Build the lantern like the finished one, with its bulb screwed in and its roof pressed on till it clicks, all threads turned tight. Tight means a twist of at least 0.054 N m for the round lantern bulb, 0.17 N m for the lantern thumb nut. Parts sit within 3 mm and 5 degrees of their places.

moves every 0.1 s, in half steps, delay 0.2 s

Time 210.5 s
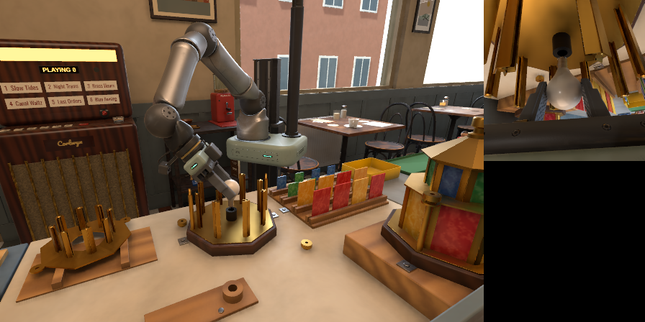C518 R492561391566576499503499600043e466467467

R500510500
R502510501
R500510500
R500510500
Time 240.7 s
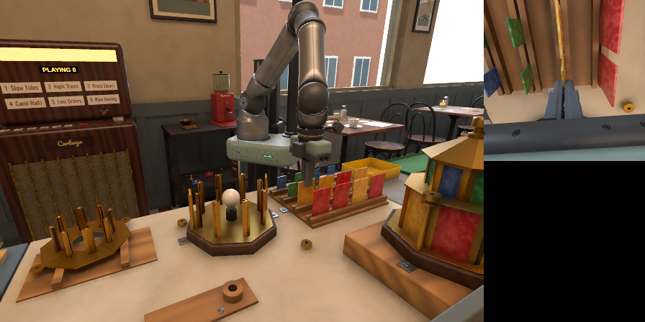C518 R541567412500600500544500410001e548451482

R500418500
R498402499
R490400498
R473408492500494500500
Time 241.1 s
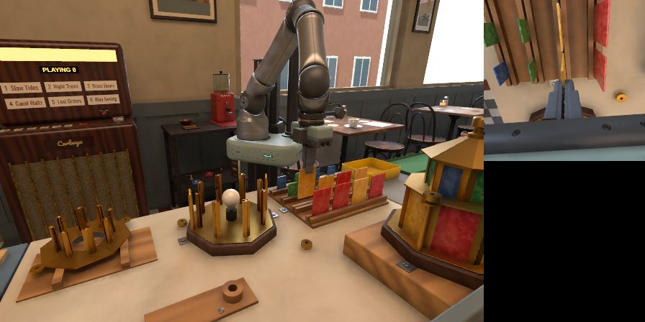C518 R542554412500600500544500410001e546446487

R450422486500484500500
R427448478502472501500
R412474473502458501500
R403492469500450500500
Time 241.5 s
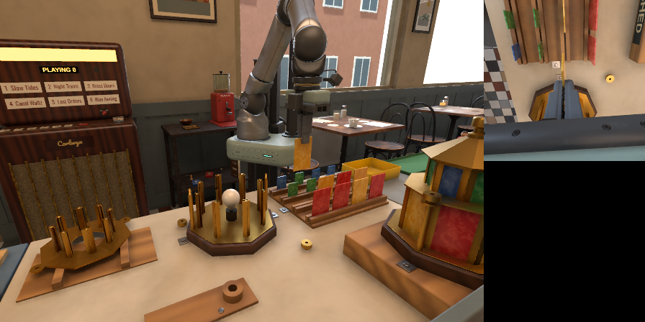C518 R535534410500600499549500413001e539440493

R400500470500448500500e463508466
R400504470500446500500e464512464
R402506471500444500500e459514462
R400502470500444500500e454516462
